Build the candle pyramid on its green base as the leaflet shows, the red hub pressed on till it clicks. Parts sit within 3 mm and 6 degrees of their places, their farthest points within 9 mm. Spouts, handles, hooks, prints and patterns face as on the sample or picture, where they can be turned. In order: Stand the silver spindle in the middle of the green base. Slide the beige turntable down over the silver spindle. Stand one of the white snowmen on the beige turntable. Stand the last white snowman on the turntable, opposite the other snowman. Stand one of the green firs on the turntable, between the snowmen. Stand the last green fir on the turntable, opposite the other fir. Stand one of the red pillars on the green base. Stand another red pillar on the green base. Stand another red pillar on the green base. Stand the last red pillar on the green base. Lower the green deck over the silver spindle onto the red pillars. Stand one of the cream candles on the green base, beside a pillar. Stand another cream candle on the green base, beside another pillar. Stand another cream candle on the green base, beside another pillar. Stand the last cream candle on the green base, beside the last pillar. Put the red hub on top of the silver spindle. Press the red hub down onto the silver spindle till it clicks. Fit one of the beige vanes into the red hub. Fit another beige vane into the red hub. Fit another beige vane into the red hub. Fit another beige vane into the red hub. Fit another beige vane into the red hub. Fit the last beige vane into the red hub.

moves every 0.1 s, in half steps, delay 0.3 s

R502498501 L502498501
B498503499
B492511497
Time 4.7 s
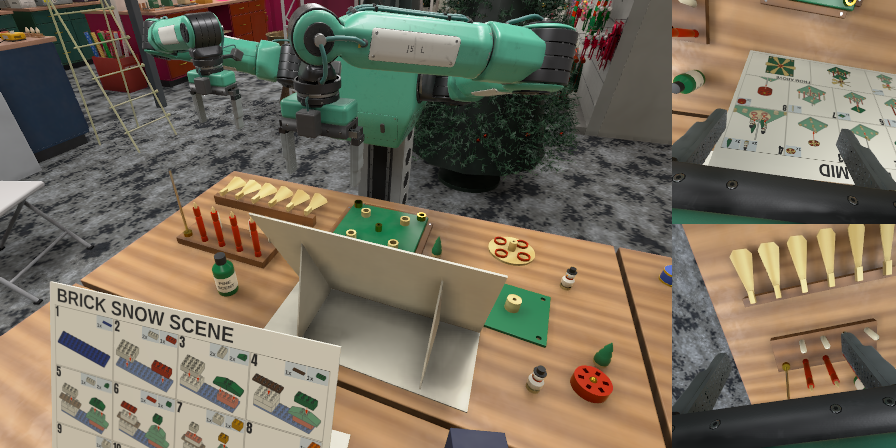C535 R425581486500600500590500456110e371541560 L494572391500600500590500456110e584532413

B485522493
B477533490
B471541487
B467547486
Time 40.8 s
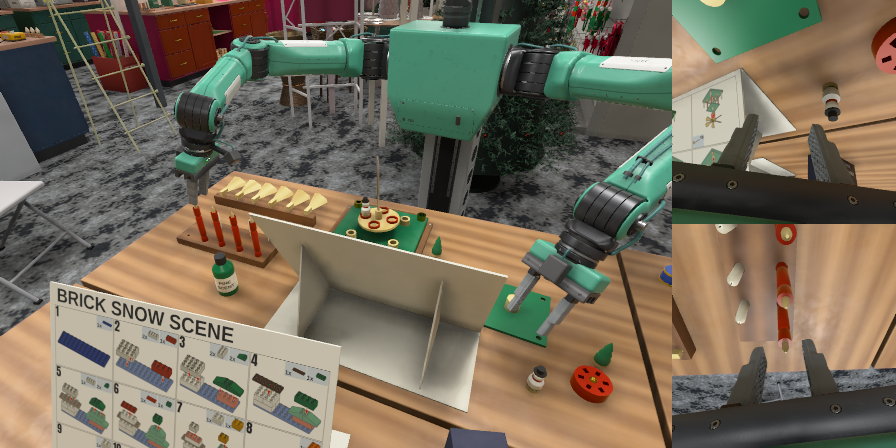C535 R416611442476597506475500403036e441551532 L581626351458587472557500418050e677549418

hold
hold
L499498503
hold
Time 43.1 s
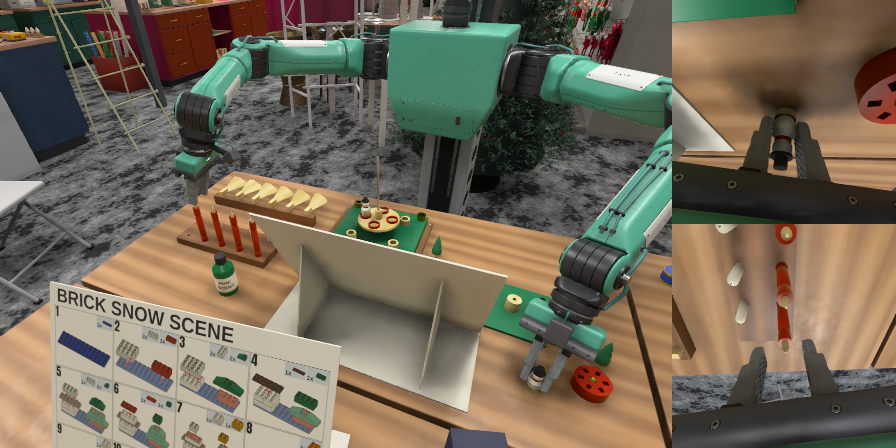C535 R416611443476597506475500403036e441551532 L580644339465587464572500431022e664556413

L488442551500528500500
L482448586500548500500e540488514
L474462615501566502500e544498517
L470476629501574502500e535506513
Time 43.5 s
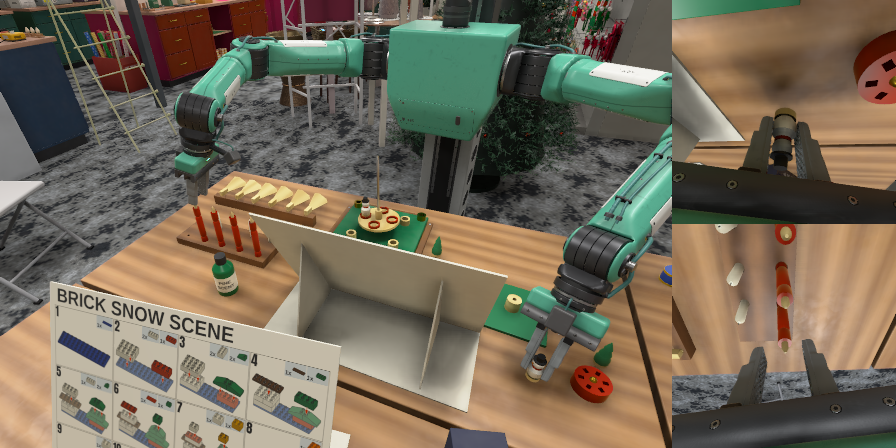C535 R416611442476597506475500403036e441551532 L579635343462587467565500424022e669553415

L466484634500578500500
L459488634500576500500
L453488633502572499500
L448488632502570499500e470506486
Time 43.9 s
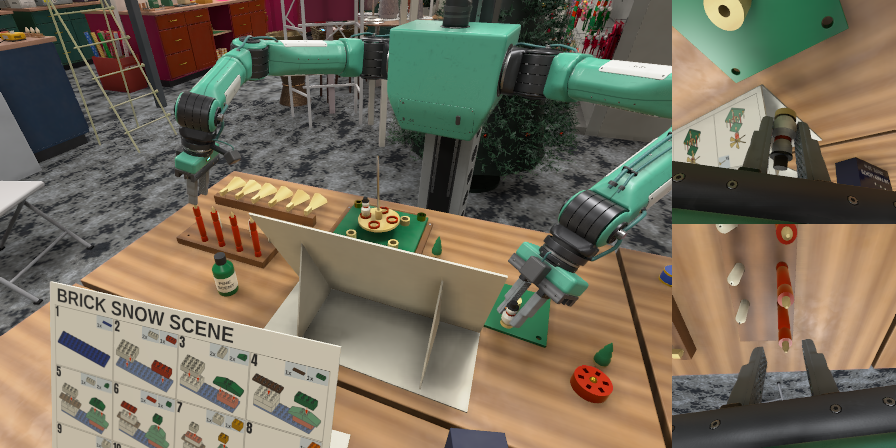C535 R416611443476597506475500403036e441551532 L574630365452586486527500404022e676553418

L444488630502568499500e457502482
L439486626501564502500e446498480
L438488621501562502500
L437486620500560500500
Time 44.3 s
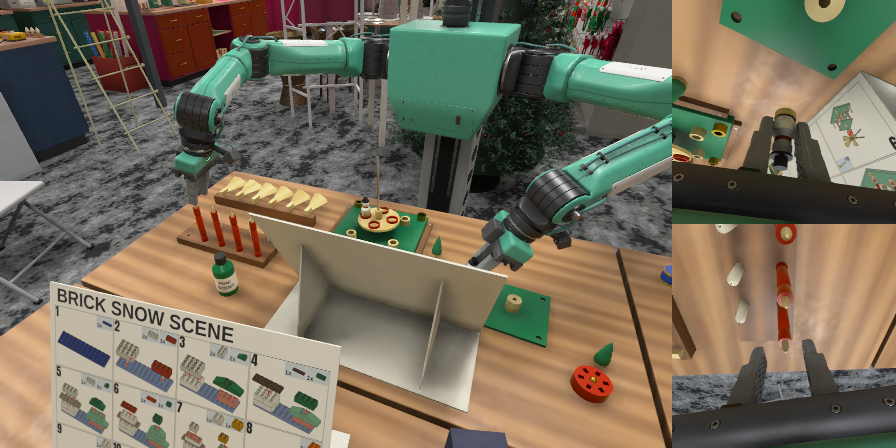C535 R416611443476597506475500403036e441551532 L562627396453587515469499405022e674554417

L436488618500560500500e408502476
L436490618502558499500e400498479
L437492612500556500500e394502483
L444496601500550500500e400508489
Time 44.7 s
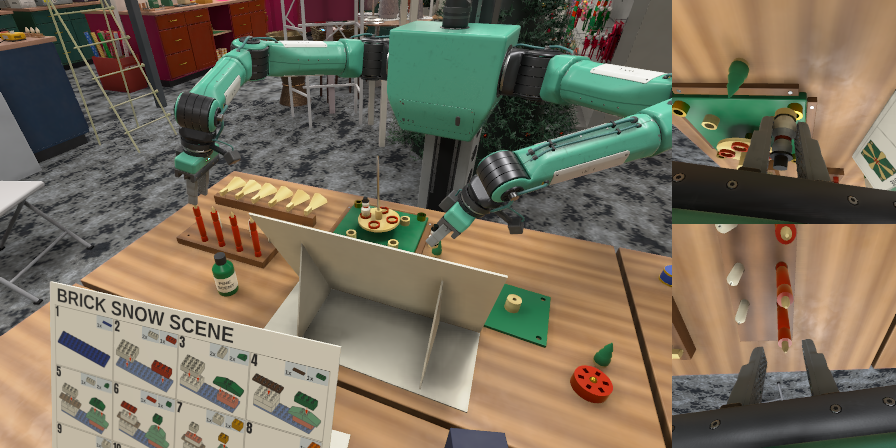C535 R416611442476597506475500403036e441551532 L549625421464587534431499428022e659554412

L452500584500542500500e410512494
L468506561500530500500e434514498
L481510541500518500500e457512500
L493506519e477504501
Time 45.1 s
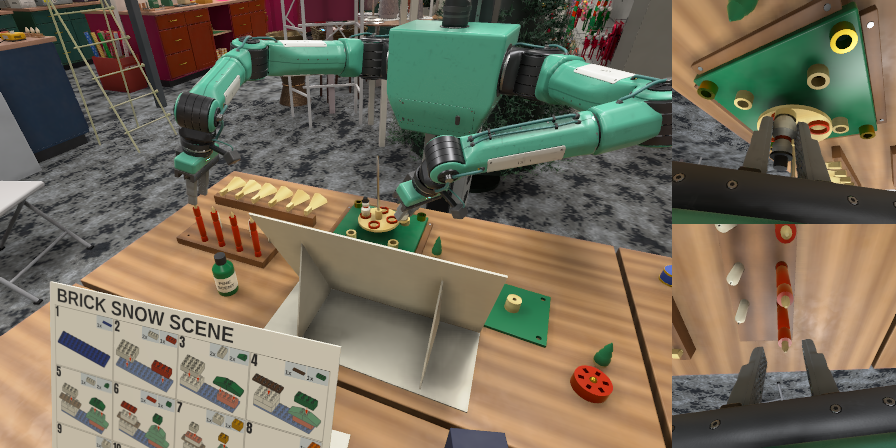C535 R416611443476597506475500403036e441551532 L538624440478587544411500455022e643554410

L499502506501502502500
hold
hold
hold
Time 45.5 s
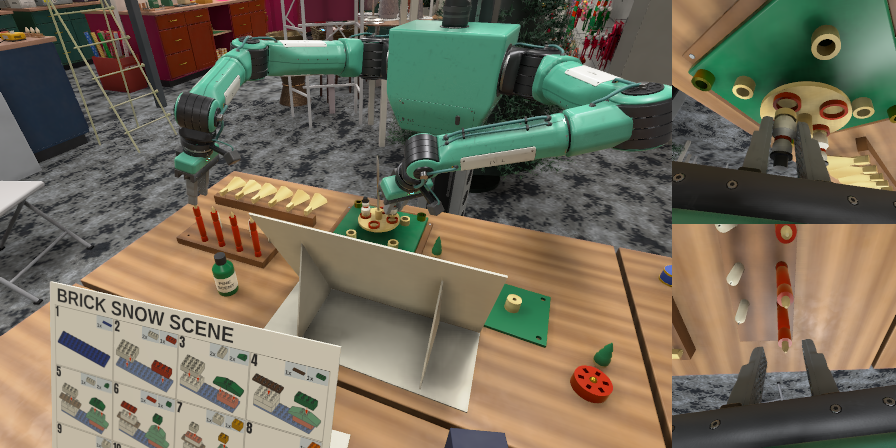C535 R416611443476597506475500403036e441551532 L534626448483587547406500466022e633556410

hold
L503498501
L504498499
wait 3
L500504500
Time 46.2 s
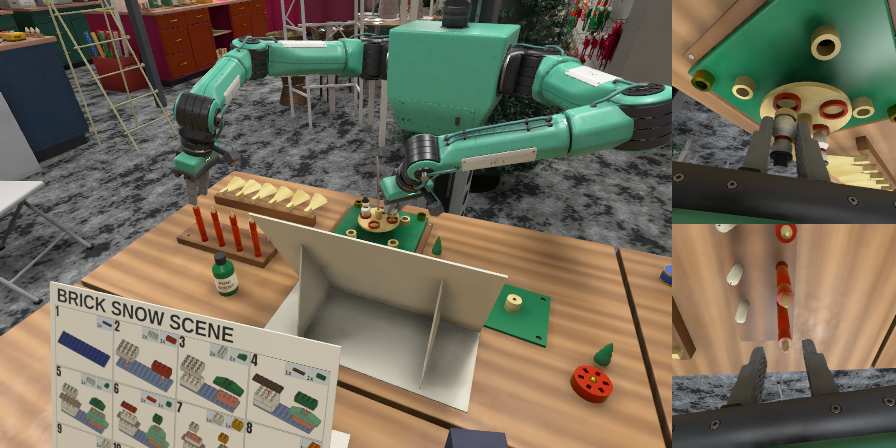C535 R416611443476597506475500403036e441551532 L534626447483587547406500466022e634556410

L500508500
L502512499
L503512501
L501514502
L501512502
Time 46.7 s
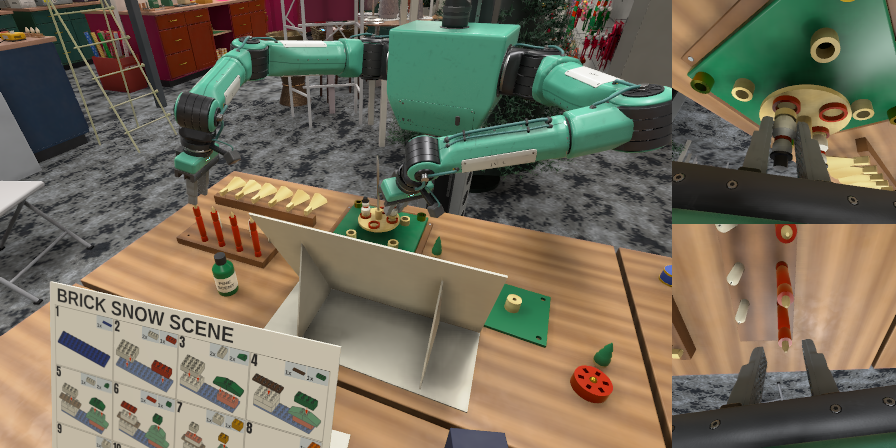C535 R416611443476597506475500403036e441551532 L534627447483587547406500466022e633557409

L501508502
hold
hold
L503498501500500500511
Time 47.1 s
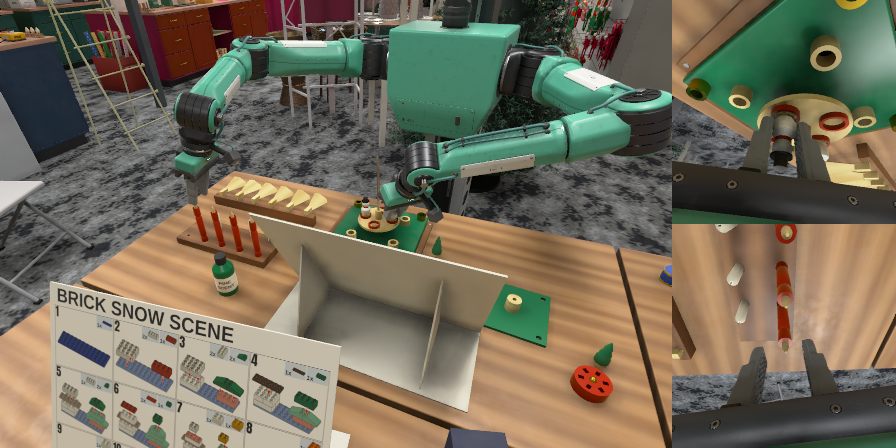C535 R416611443476597506475500403036e441551532 L534630447483587547406500466022e633558409

hold
L501498502
hold
L502496499
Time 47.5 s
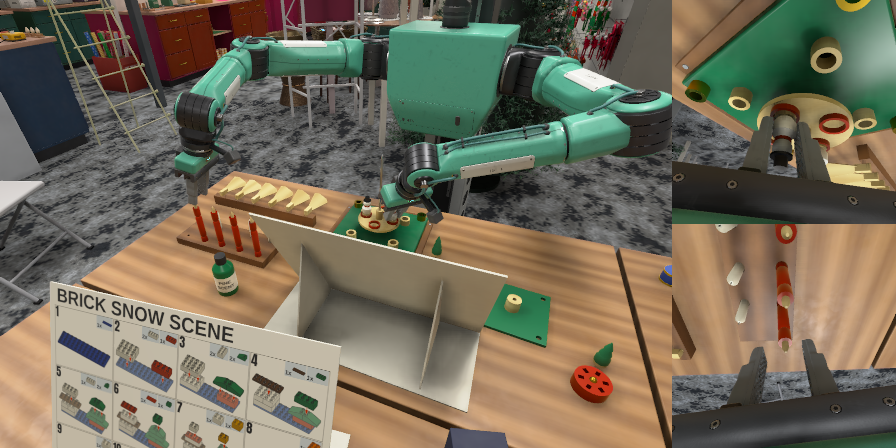C535 R416611443476597506475500403036e441551532 L534630447483587547406500466033e633559409

L505486492
L507470486
L511454476
L516444470500498500500
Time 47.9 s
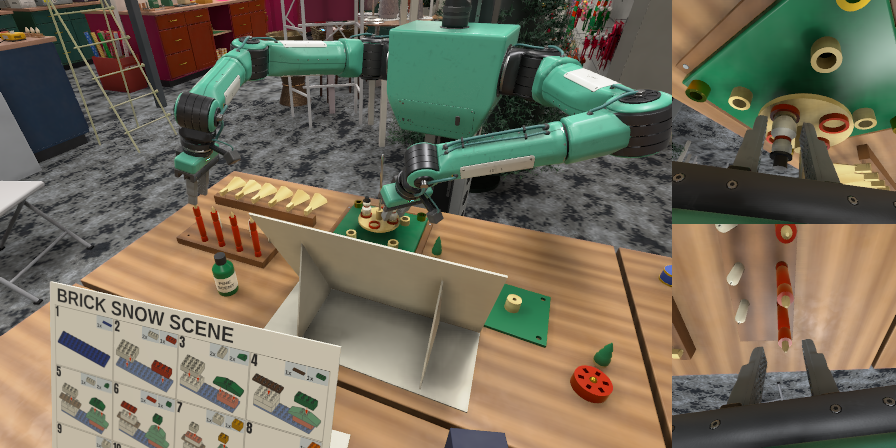C535 R416611443476597506475500403036e441551532 L534630447483587547406500466033e633559409

L533454459500488500500e544476502
L552470452500476500517e570482505
L579502446500462500500e602498510
L598530446500452500500e622510519
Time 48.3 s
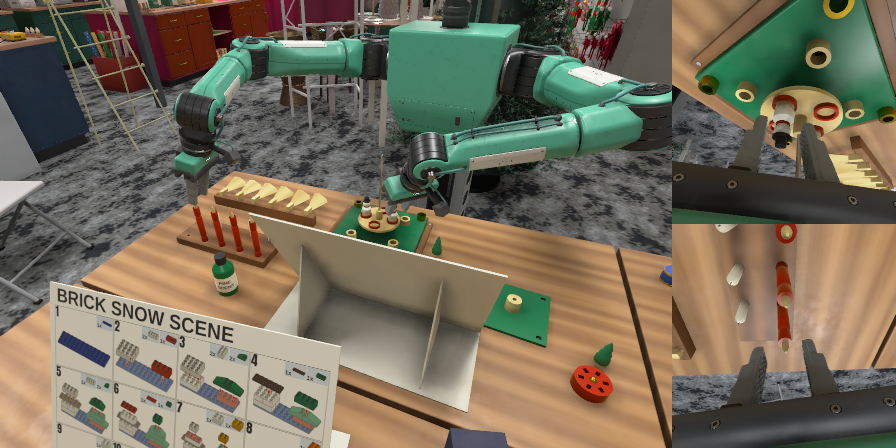C535 R416611443476597506475500403036e441551532 L537620441482587546407500464033e640554410

L598542453500452500500
L585540462500458500500
L564530473500468500500
L543518482500478500500
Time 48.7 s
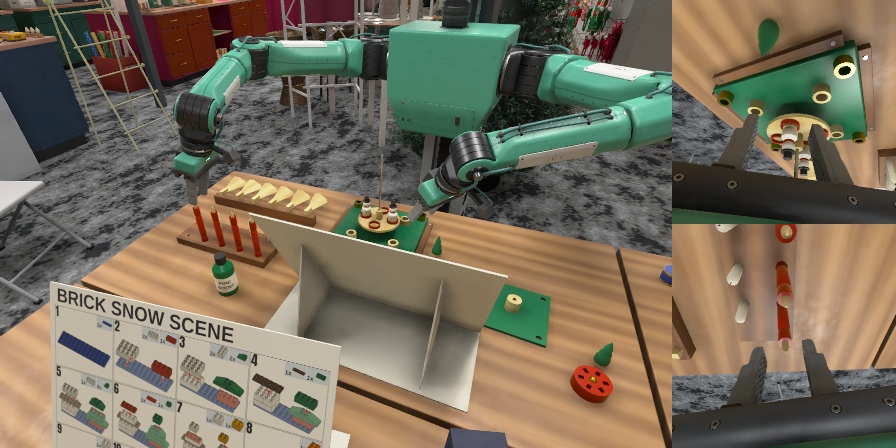C535 R416611443476597506475500403036e441551532 L554623430469587539421500439050e665554413

L521508491
hold
L501498502
hold
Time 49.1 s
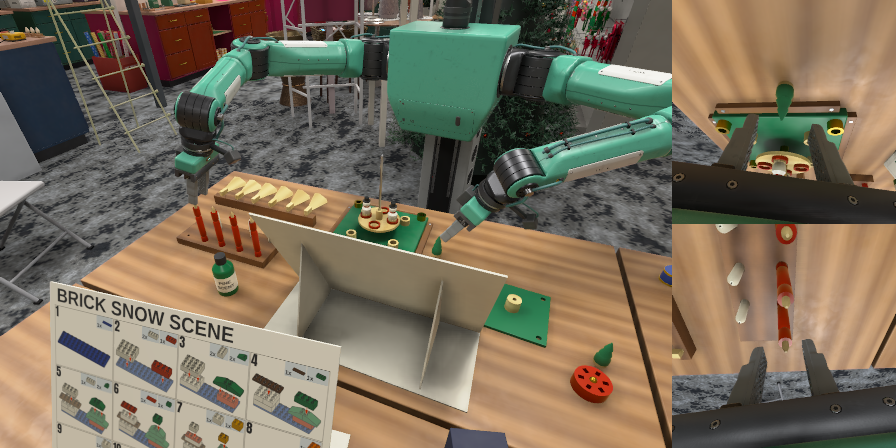C535 R416611443476597506475500403036e441551532 L565628424462586533435500424050e676557417

L499500503
L492518510e483502492
L485538517e471508488
L478554521e464516485
L476562522
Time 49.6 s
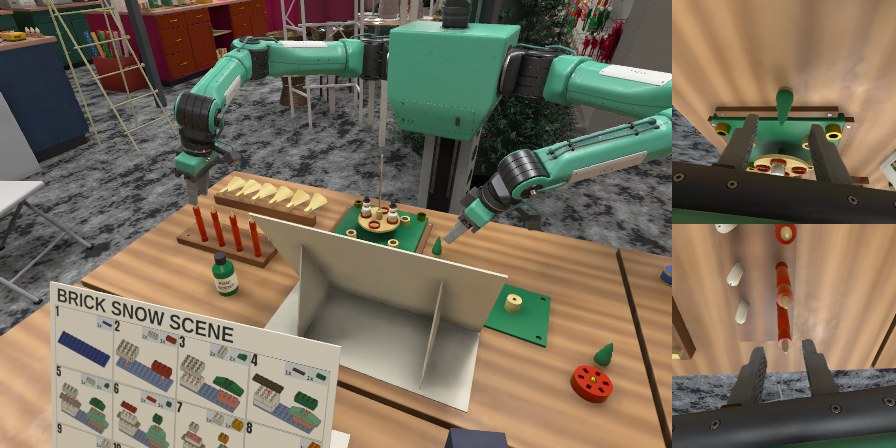C535 R416611443476597506475500403036e441551532 L566629424461587532436500424050e676557417

R501496502 L480550520
L488534515497498499460
L494514506498498501460
L498504504500500500460
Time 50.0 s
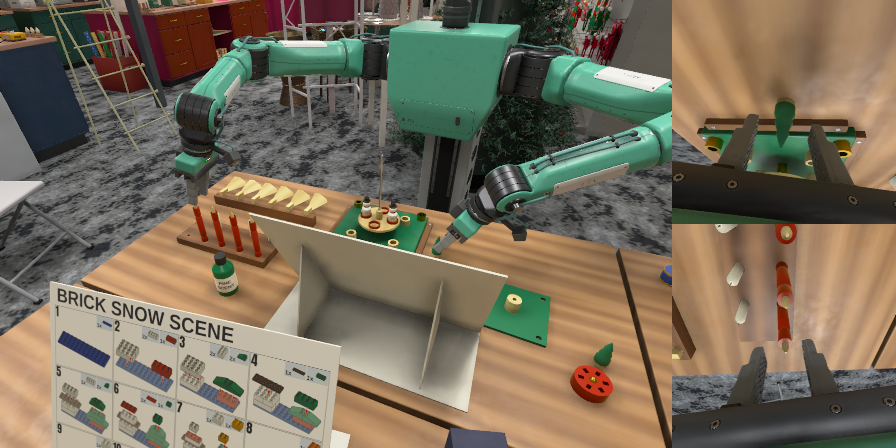C535 R416611442476597506475500403036e441551532 L561641428462587532435500424050e669561415

hold
L501496502
L501486502
L497468502500502500500
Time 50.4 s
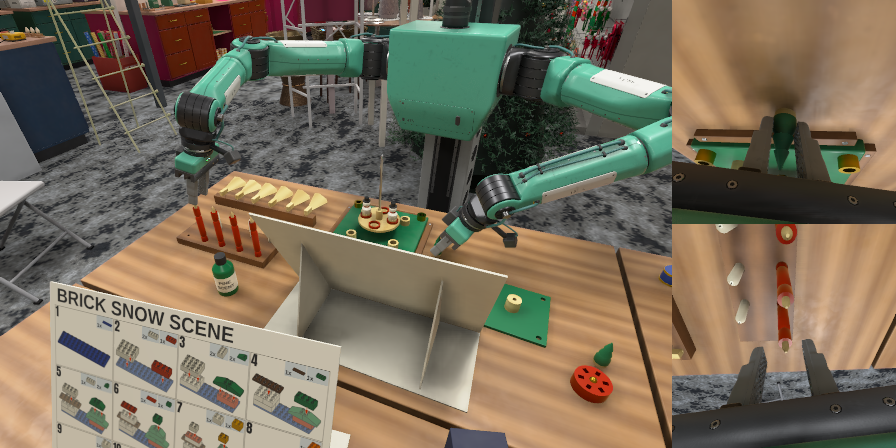C535 R416611443476597506475500403036e441551532 L560644429462587532436500423021e668562414

L481442503500514500500e477478494
L458422506500532500500e445472486
L430418510500552500500e407478477
L407428515500566500500e365486476
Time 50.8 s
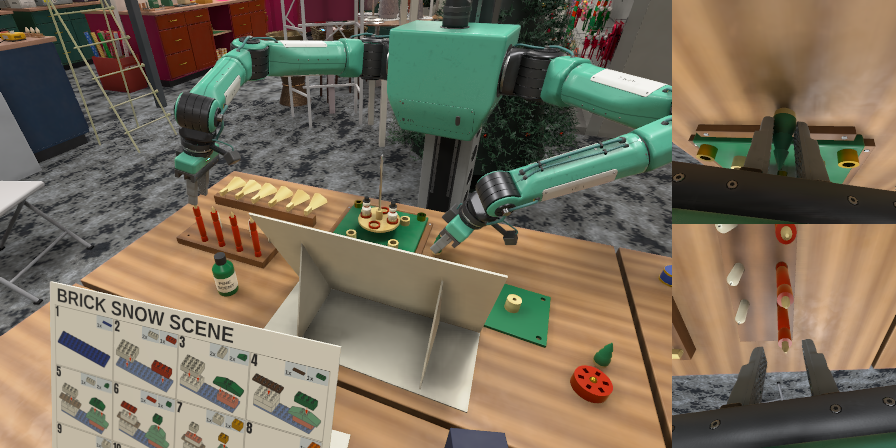C535 R416611443476597506475500403036e441551532 L560641429462587532435500424020e668561414

L394454524500574500500e338500482
L393480529500574500500e329512494
L405502538500564500500e350518507
L426516544498548501500e378520515
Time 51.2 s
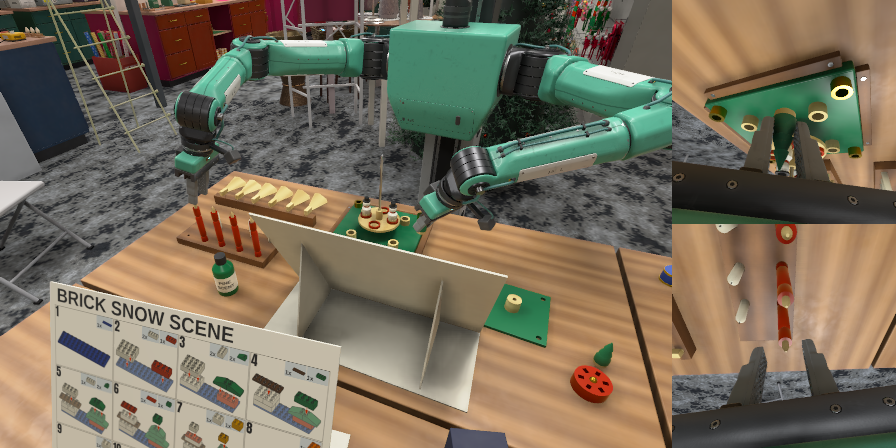C535 R416611443476597506475500403036e441551532 L546625431475587543413500450020e650556410

L455518541498528501500e425516513
L477510534499514503500e458508508
L494504520e481508503
L501502509
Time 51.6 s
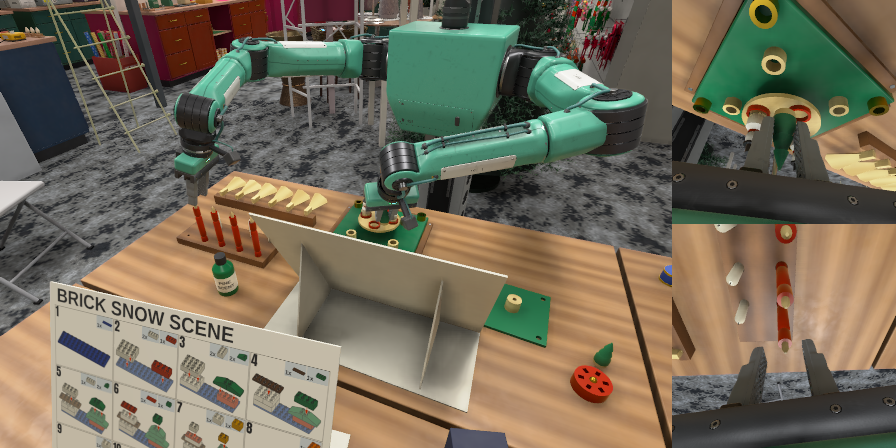C535 R416611443476597506475500403036e441551532 L524625439499587549400500498020e616559412

hold
hold
Re505510492 L501502497
L501506497499500498500
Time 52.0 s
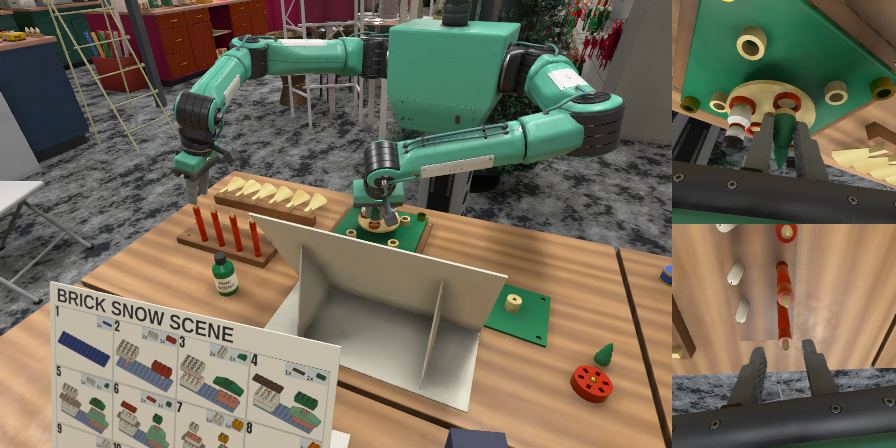C535 R416611443476597506475500403036e441550532 L523627443500587549400499501020e614560412

L502510499
L500508500
L503512501
L503510501
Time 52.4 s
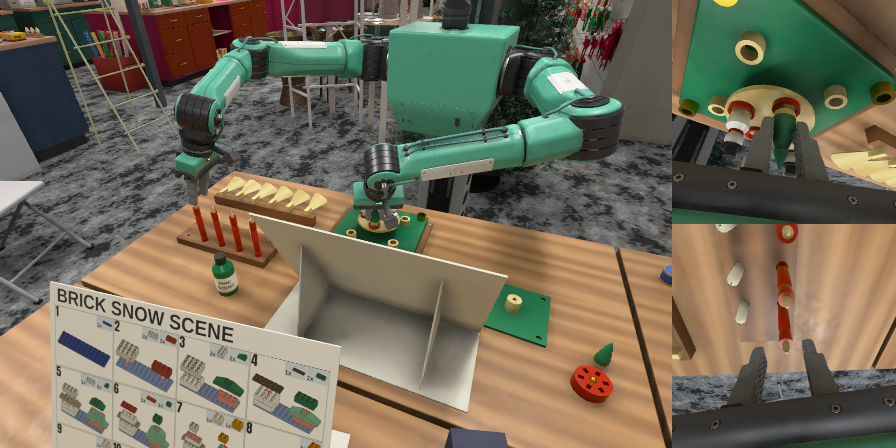C535 R416612443476597506475500403036e441551532 L522628442501587549400500501020e614561412

L503506501
hold
hold
L501500502500500500512
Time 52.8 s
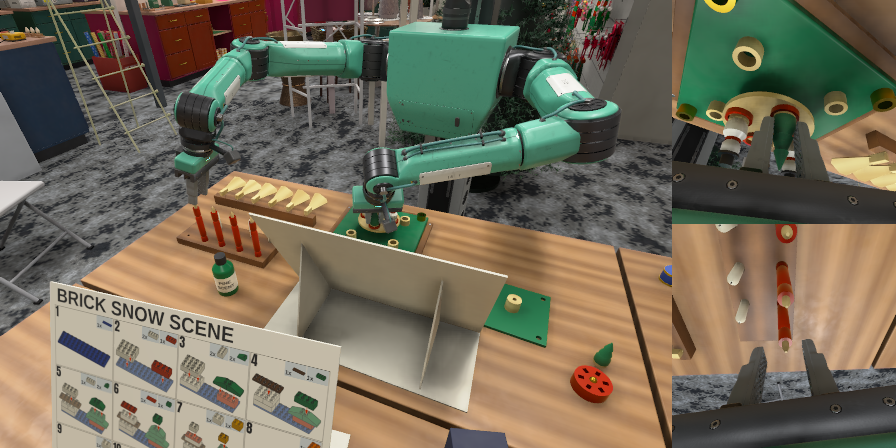C535 R416611443476597506475500403036e441551532 L522630442501587549400500501020e613563412

hold
hold
L503498501
L503496501
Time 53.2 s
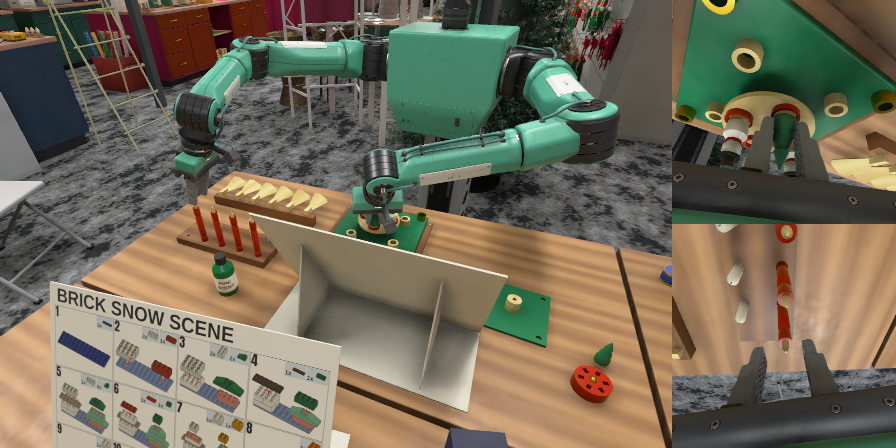C535 R416611443476597506475500403036e441551532 L522630442501587549400500501022e613563412

L503484493
L502470484
L501454473e503478501
L506442465500498500500e504472499
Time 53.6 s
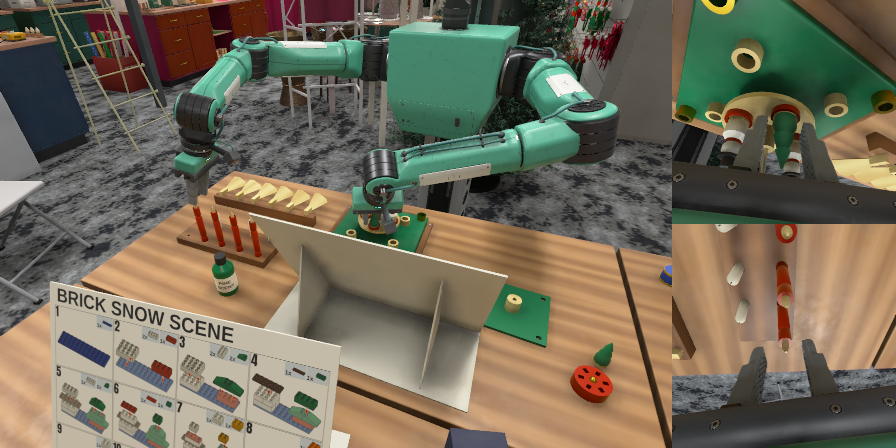C535 R416611443476597506475500403036e441551532 L522630442501587549400500501032e613563412

L520442454500488500500e530476495
L541450445500478500500e558478491
L569472434500462500500e592484488
L589486428500450500500e625492490
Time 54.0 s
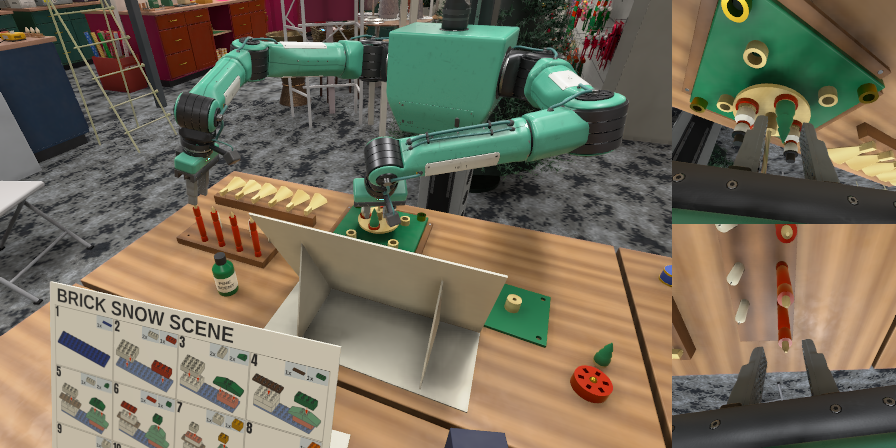C535 R416611443476597506475500403036e441551532 L523620436500587549400500500032e615559412

L601500427501444502500e636502497
L603508428501442502500e636504507
L601512427500440500500e627506515
L600510426499440498517e621504524
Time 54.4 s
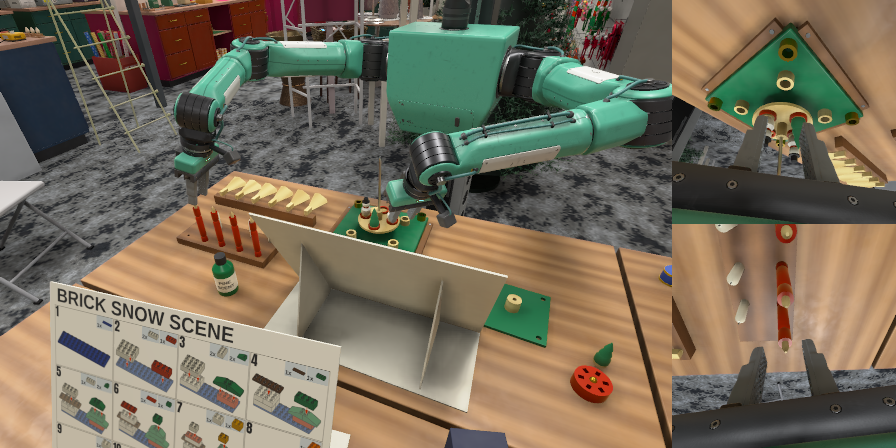C535 R416611443476597506475500403036e441551532 L538615421485587547405500470032e634554410

L600510426500440500500e613502531
L600510423500438500500
L601508420500438500500
L601508420500438500500
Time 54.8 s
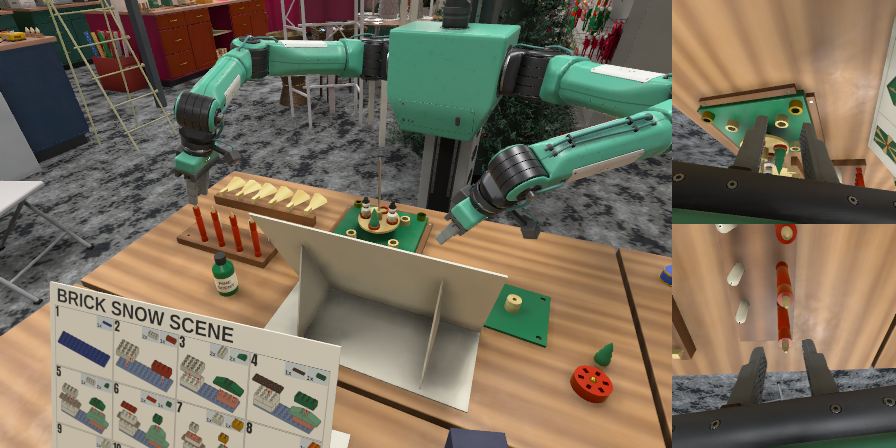C535 R416611443476597506475500403036e441551532 L559618405466587536427500432044e663555413

L601510420500438500500e578504542
L600510418500438500500e568500542
L600508418499436498500
L601510417499436498500
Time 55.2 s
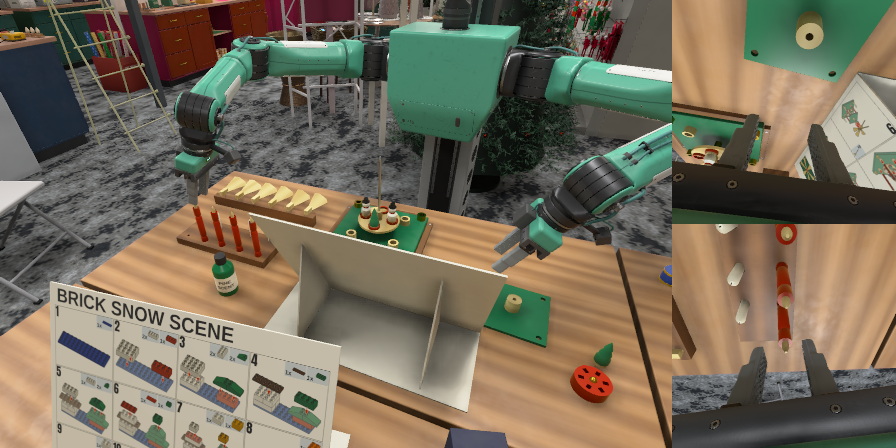C535 R416611443476597506475500403036e441551532 L583620386452586515471500404049e689557424

L602512419500438500500
L599516421500440500500
L588516431499448498500e518502517
L573518443499458498500e511500510
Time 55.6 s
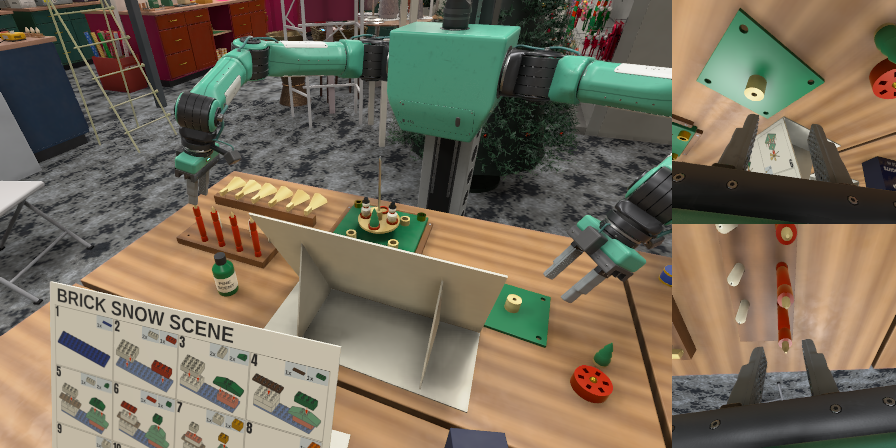C535 R416611443476597506475500403036e441551532 L605623368450586492517500401049e702559433

L551516462497472499500e505502504
L532516477498484501500
L515510490
L503502498499498498500
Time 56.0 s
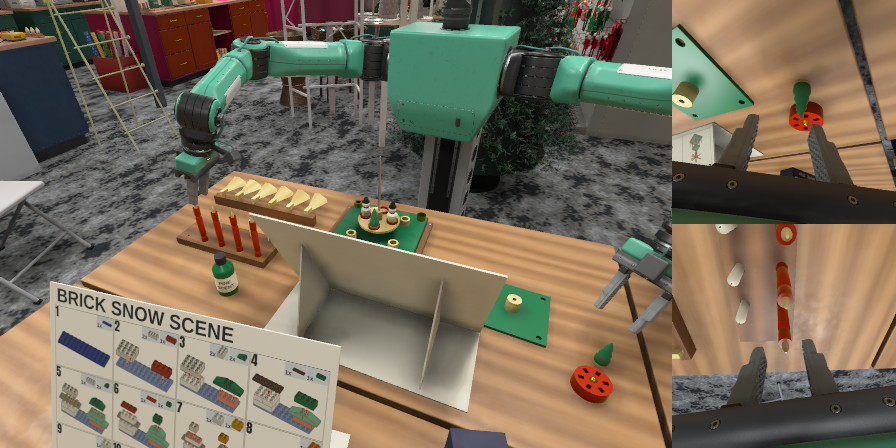C535 R416611442476597506475500403036e441551532 L619627356455587478545500411049e705560436

hold
hold
hold
hold
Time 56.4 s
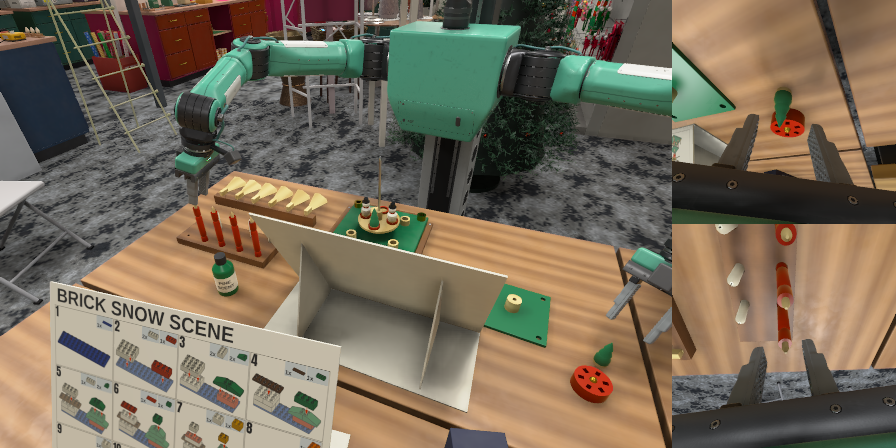C535 R416611442476597506475500403036e441551532 L623629353457587475549500413049e706560437

L498496504
L496494505
hold
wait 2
L491518497
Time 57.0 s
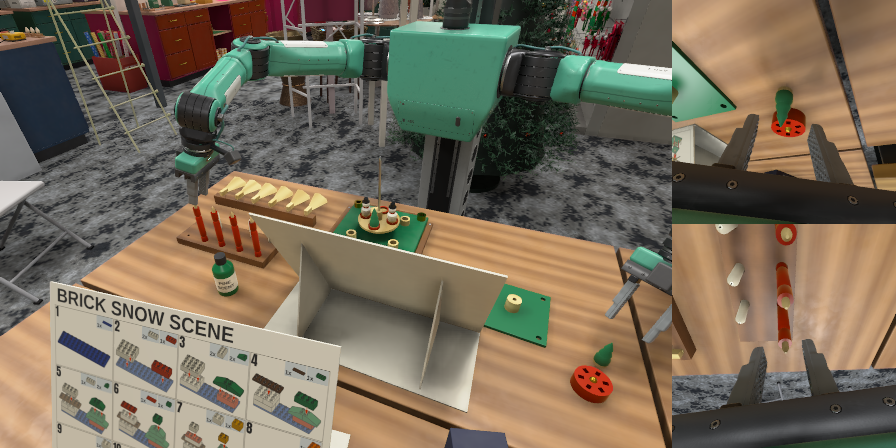C535 R416611442476597506475500403036e441551532 L622628354457587475549500413049e706560437

L480540491
L472558490
L472558487
L476548489
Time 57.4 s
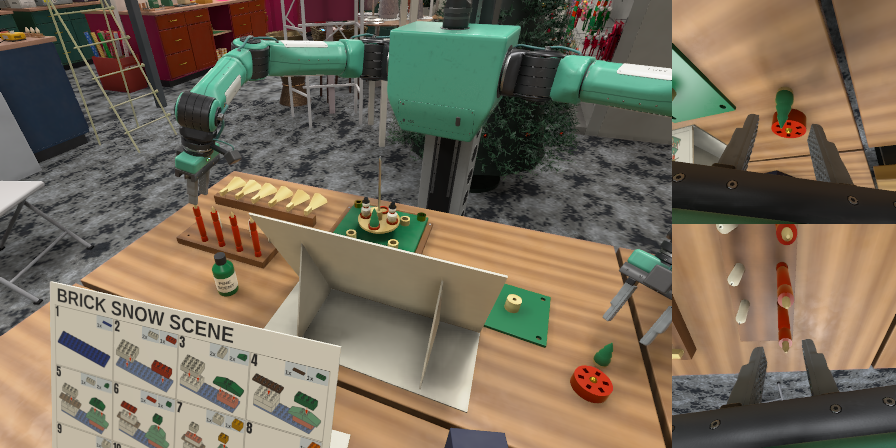C535 R416611443476597506475500403036e441551532 L620633353457587475549500413049e703561434

L484530494500500500460
L493514497500500500460
L498502501498500501466
hold
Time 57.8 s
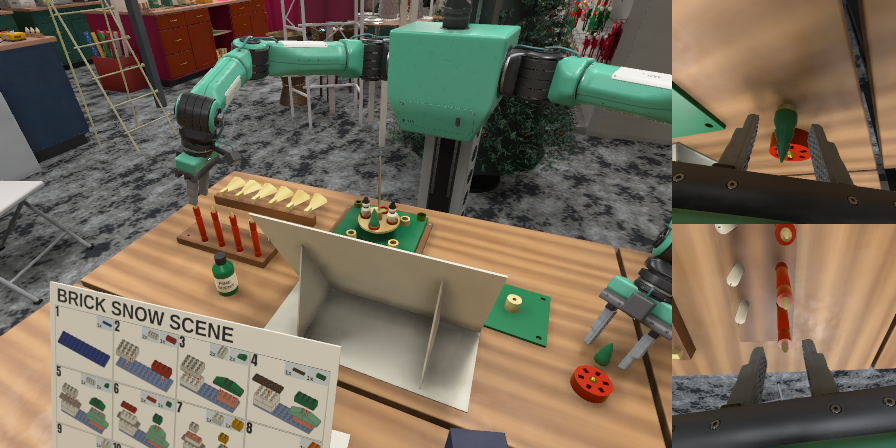C535 R416611442476597506475500403036e441551532 L615643350457587475549500413045e698563430

L499496503
L499486503
Re503504493 L497468507e499486498
L484440520
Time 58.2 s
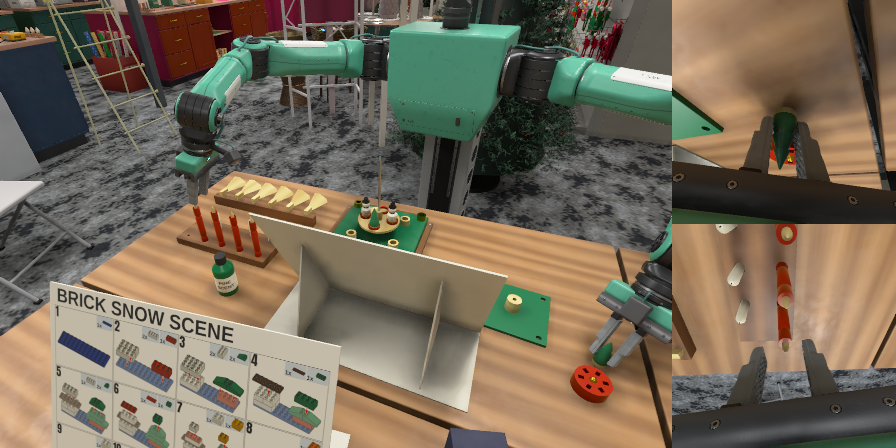C535 R416611443476597506475500403036e441551532 L615644350456586475549500413021e697563429

L467416538
L445416562502500499500
L430426579
L421442592e492478495
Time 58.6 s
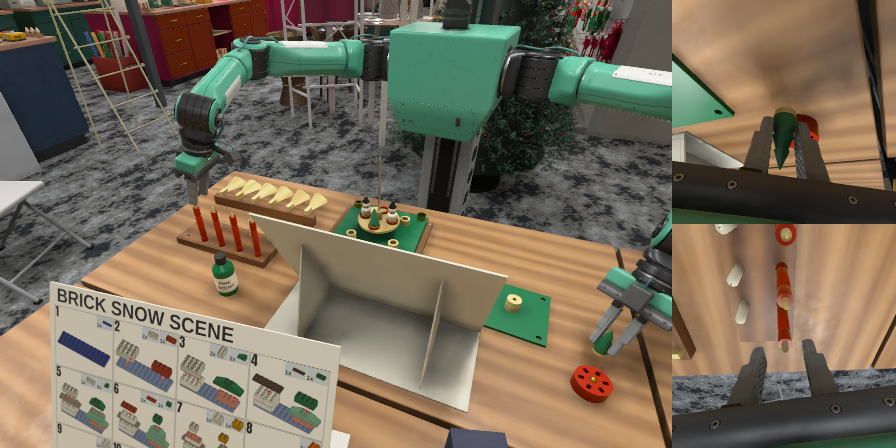C535 R416611442476597506475500403036e441551532 L611633353456586475549499413021e700560431

L420454600e487478492
L421468606e482484488
L423478610500498500500e474488481
L426486613e469486477
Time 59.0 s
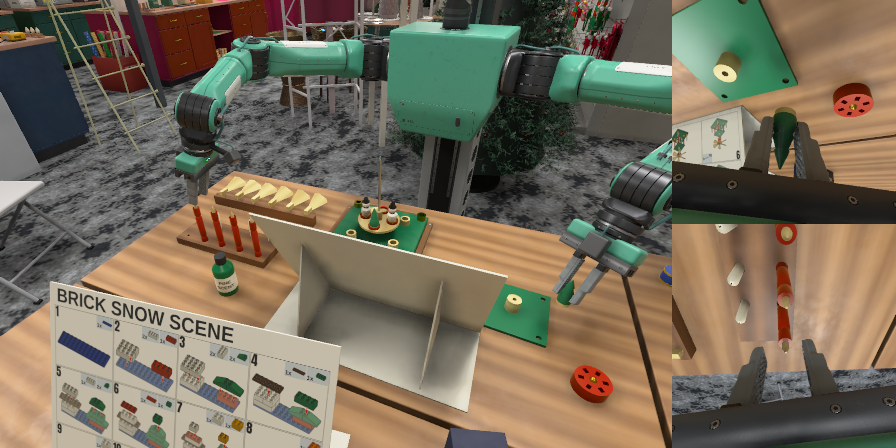C535 R416611443476597506475500403036e441551532 L598621369457587475550500413021e700557432

L427492615e458482472
L428498616
L429498615
L430502617
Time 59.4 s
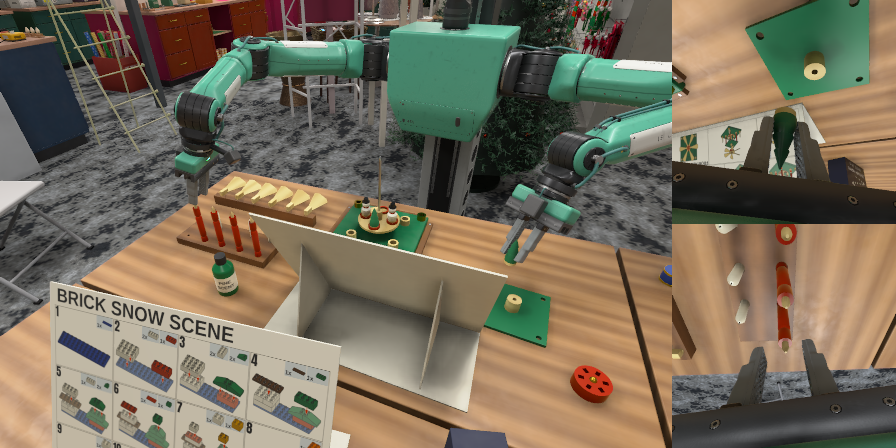C535 R416611443476597506475500403036e441551532 L580617395457587474550499414021e694552428

L430504617e411488455
L432508616e397488455
L431508614501498502500e377492458
L429510615e363498462
